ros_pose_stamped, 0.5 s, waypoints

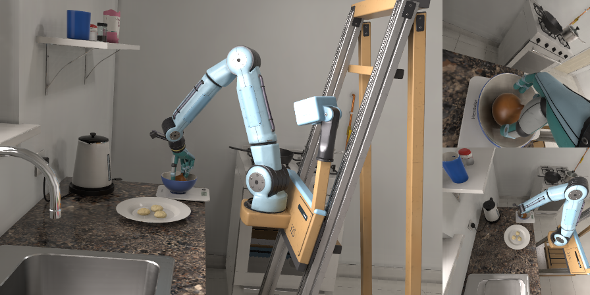R 544 -345 88, 1 3 -100, -46 -89 -4, 77, tips 15 1 124, 24 93 125, 6 92 125, -10 40 65, -22 40 57. Camera 487 1487 600, -6 -98 -20, -99 4 9
pose: {position: {x: 0.5437, y: -0.3450, z: 0.0881}, orientation: {x: -0.972, y: 0.234, z: -0.003, w: 0.018}}
gripper: {position: 0.0769}
thumb: {thumb_x: 0.0151, thumb_y: 0.0007, thumb_z: 0.1243}
index: {index_x: 0.0241, index_y: 0.0929, index_z: 0.1252}
middle: {middle_x: 0.0064, middle_y: 0.0925, middle_z: 0.1254}
ring: {ring_x: -0.0097, ring_y: 0.0402, ring_z: 0.0648}
little: {little_x: -0.0217, little_y: 0.0397, little_z: 0.0574}

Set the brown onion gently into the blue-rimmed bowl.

pose: {position: {x: 0.5244, y: -0.3273, z: 0.1920}, orientation: {x: -0.972, y: 0.234, z: -0.003, w: 0.018}}
gripper: {position: 0.0960}
thumb: {thumb_x: 0.0150, thumb_y: -0.0108, thumb_z: 0.1233}
index: {index_x: 0.0232, index_y: 0.1015, index_z: 0.1253}
middle: {middle_x: 0.0064, middle_y: 0.1045, middle_z: 0.1254}
ring: {ring_x: -0.0097, ring_y: 0.0401, ring_z: 0.0653}
little: {little_x: -0.0208, little_y: 0.0386, little_z: 0.0599}
